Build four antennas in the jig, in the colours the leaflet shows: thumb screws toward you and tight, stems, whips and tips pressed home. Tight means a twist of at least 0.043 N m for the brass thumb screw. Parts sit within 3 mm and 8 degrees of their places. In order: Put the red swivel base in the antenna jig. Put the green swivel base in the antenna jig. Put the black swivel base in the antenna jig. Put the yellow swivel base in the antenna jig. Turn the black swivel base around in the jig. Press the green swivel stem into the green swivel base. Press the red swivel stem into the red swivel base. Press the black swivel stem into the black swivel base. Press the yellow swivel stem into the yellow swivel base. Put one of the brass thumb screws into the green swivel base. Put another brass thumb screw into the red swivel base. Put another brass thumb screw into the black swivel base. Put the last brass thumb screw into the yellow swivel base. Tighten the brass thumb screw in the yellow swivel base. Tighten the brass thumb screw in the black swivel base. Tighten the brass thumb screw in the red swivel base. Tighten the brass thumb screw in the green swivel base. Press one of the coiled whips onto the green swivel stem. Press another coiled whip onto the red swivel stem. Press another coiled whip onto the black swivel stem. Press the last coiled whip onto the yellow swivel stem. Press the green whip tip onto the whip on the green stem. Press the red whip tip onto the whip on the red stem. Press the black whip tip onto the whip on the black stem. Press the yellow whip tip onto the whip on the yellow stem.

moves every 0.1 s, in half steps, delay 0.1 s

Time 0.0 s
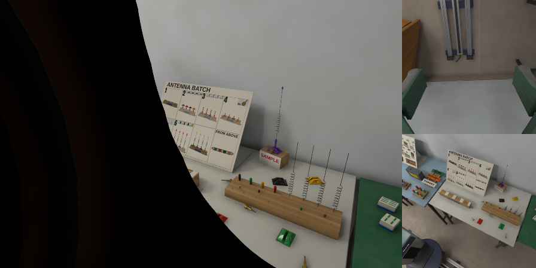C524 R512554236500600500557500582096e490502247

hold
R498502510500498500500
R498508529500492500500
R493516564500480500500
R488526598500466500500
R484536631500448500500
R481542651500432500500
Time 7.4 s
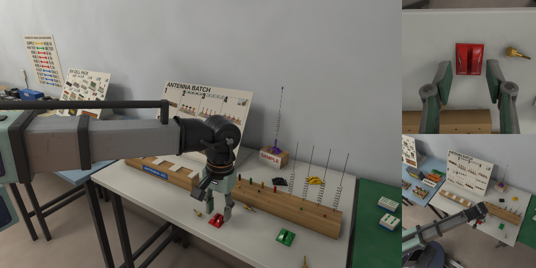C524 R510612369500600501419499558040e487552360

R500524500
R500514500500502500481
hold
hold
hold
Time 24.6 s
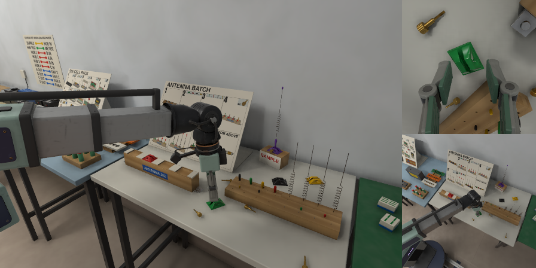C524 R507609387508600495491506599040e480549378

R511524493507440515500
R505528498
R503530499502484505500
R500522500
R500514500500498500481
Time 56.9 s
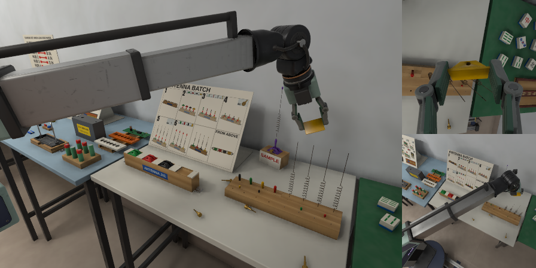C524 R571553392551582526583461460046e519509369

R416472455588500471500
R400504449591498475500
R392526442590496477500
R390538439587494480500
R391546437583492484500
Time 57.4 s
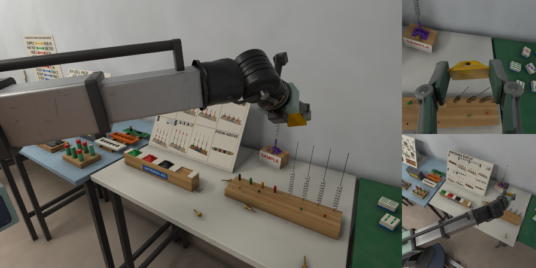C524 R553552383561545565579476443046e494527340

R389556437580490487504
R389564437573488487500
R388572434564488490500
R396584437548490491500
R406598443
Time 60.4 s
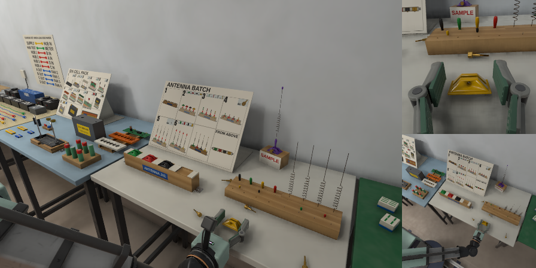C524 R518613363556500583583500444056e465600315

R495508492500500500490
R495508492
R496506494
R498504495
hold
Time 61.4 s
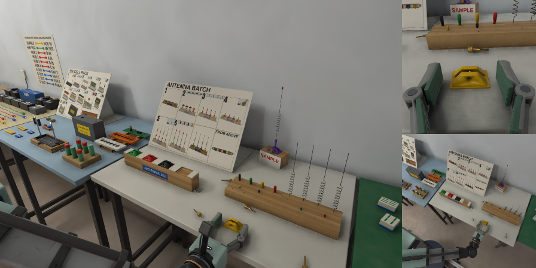C524 R517615361556500583583500444063e464602313

hold
R500482500500500500485
R500466500496500500500
R499456502472498496500
R499456502442496489500
R499460502414488484500
R501466503394480481500
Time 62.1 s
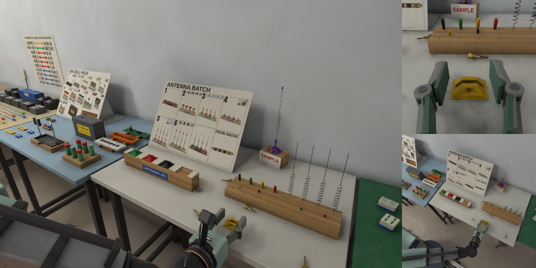C524 R517610362556508583583492445048e464593314

R502470501387470481500
R504474501385462482500
R506476500386454485500
R507478503386442491500
R511480504386432497500
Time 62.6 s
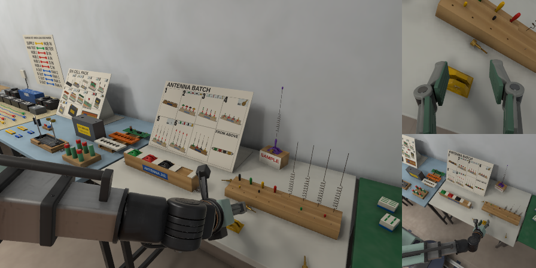C524 R517604363544558569587454483048e468564321

R512486507386422506500
R512498507394416515500
R509514504402412522500
R506526500417420528500
R501532498439436526500
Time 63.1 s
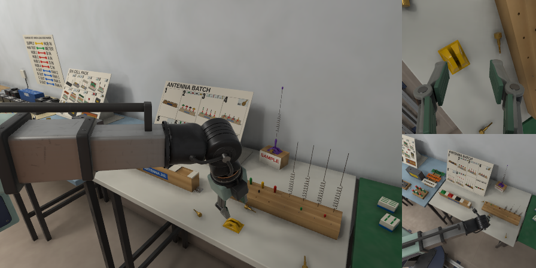C524 R519602365517595527576470557048e486546343

R498526499460458521500
R498518499
hold
R500504500497496503500
hold
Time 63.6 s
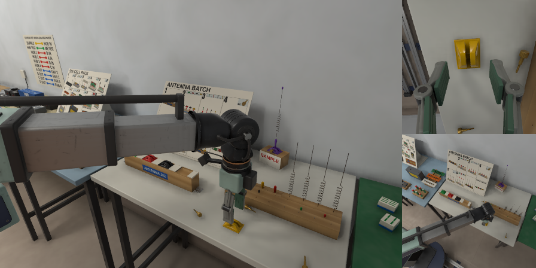C524 R519606364500600501557499582048e496547356

hold
hold
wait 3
R500512500500500500492
R499524497
R499534497
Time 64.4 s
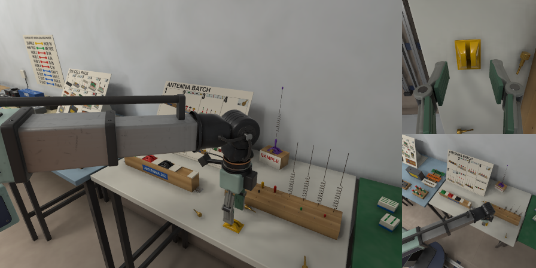C524 R519607364500600500557500582048e496547356

R499536497
R500534500
R500530500
hold
R500512500
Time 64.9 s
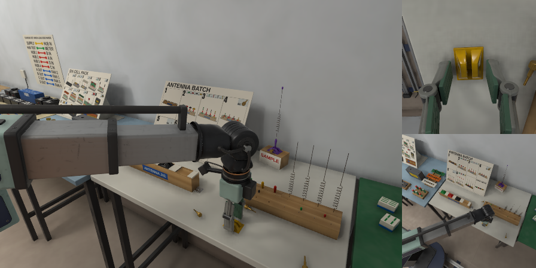C524 R519614364500600500557500582040e496554356

hold
hold
R500500500500500500483
hold
hold
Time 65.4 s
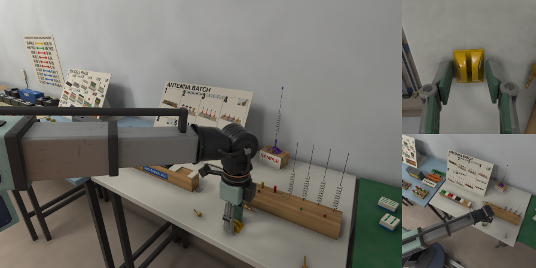C524 R519614364500600500557500582040e496554356

hold
hold
hold
R500500500500500500493
R500500500500500500504
hold
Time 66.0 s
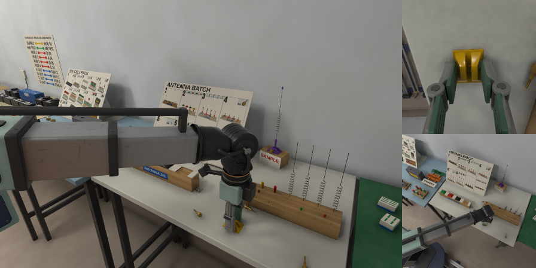C524 R519614364500600500557500582027e496554356

hold
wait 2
R500484500
R499466502
R492440510
R483420523499500502500
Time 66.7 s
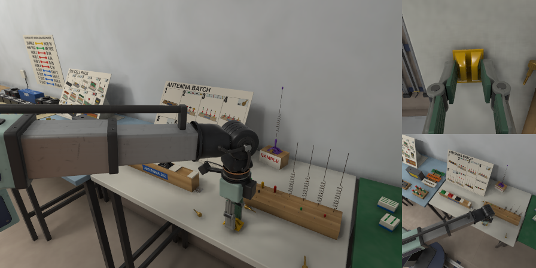C524 R519610364500600500557500582027e496551356

R461410552500500504500
R440408580499500508500
R422418605499500508500
R410432620498500510500
R404448628500500511500
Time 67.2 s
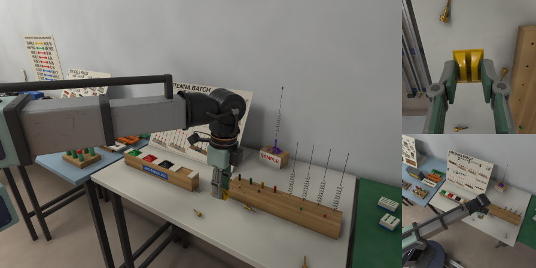C524 R508594379496600500557502582027e488537369

R403462632499500513500
R402478634500500511500
R404496628500500511500
R419522606
R440542580502500507500
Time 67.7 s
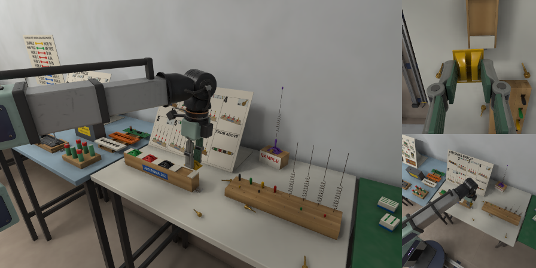C524 R490590404490599499557507582027e475534390

R465554547
R482550525
R492534510
R497520503
R500508500
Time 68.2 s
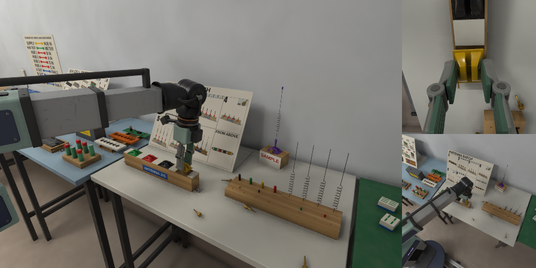C524 R485598410488599500557507582027e472541395

hold
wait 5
R500502500
R500506500
R500510500502498501500
R502512501
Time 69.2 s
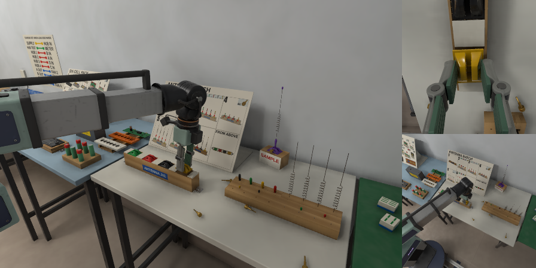C524 R485599410488599500557507582027e472542395

R503510499
R503508499500500500500
R503504499
R504502500
R504502501
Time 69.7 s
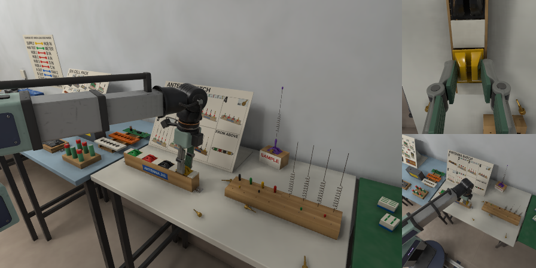C524 R485601410487599500556507583027e473543395

R502502501500500494500
R500504500501500487500
R496506500501500481500
R496506500501500481500
R496506500502500484500
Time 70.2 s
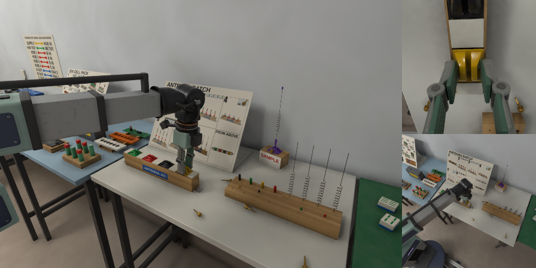C524 R485601410492600501556504583027e470543395

hold
R498504499
hold
hold
R500500500500500500500
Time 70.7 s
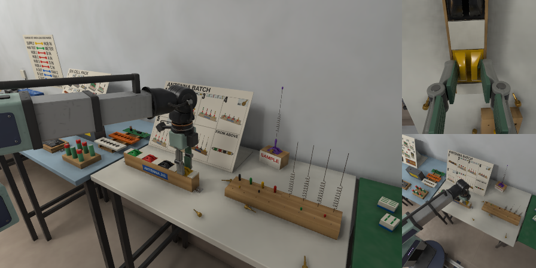C524 R485602410500600501556499583027e466543394

hold
hold
hold
R500500500500500500513
hold
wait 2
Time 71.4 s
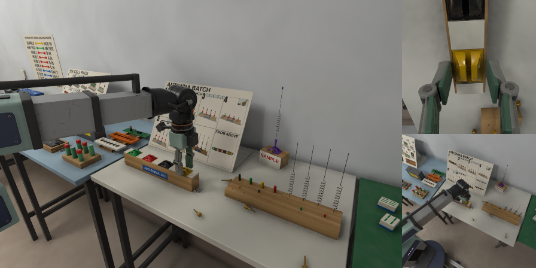C524 R485602410500600501556499583040e466543394

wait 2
R500486500
R497472501502494501508
R491462501504468500500
R484460503510436497500
R477464504513406494500
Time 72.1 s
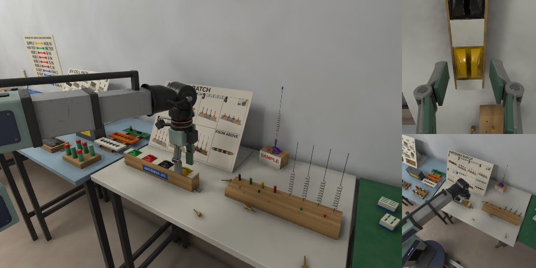C524 R484598410499600502550498587048e465539393

R471470504514386492500
R466478504515376489500
R464484505514372486500
R462488505515370482500
R464492505514370480500
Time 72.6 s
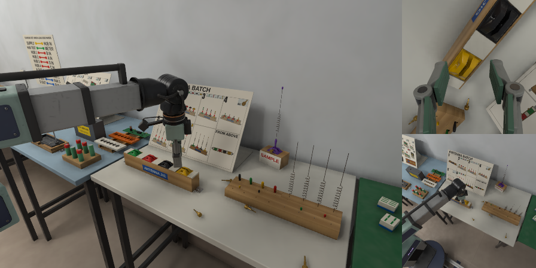C524 R479593411500599512477489597048e458536388

R461494507515370478500
R461498507514372475500
R459504506514376473500
R462512505513384471500
R471518504511406476500
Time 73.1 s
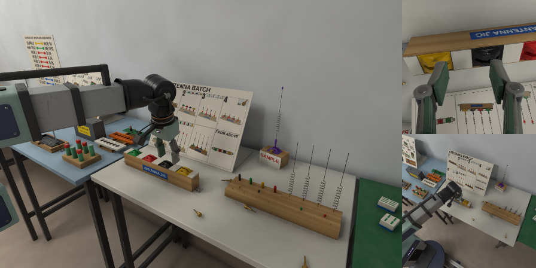C524 R471592412501597522411491544048e450537383

R482522502507432481500
R491518501504460489500
hold
hold
R500502500
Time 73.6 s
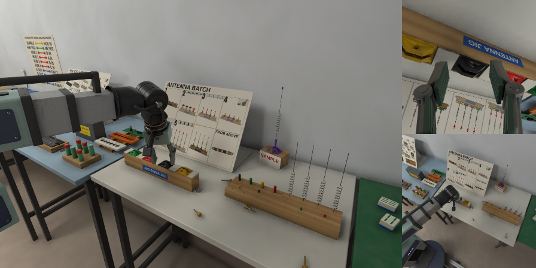C524 R468595412502596527400500508048e447539381

hold
hold
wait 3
R500500506496488499492
R501502513493474495500
R500502522486450491500
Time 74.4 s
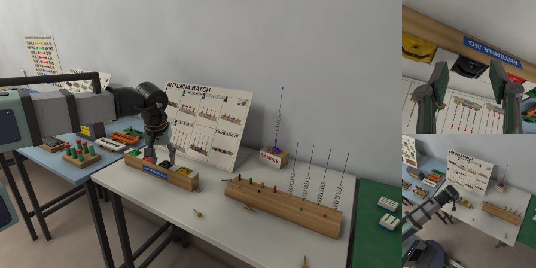C524 R468596413502597526400501503040e448539383

R503502527480428486500
R502502529474408484500
R502502529472396485500
R502506529470394489500
R503510527473398492500
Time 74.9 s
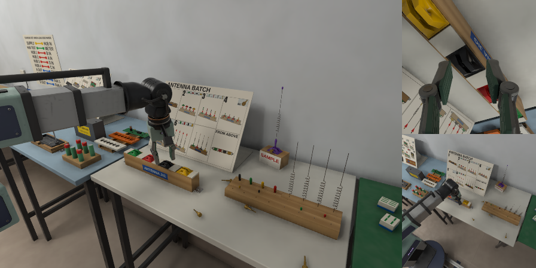C524 R468596418500599511415506448040e450539395

R503518520478416496500
R501524513484438498500
R500528506491462501500
R499528502496482500500
R499520502
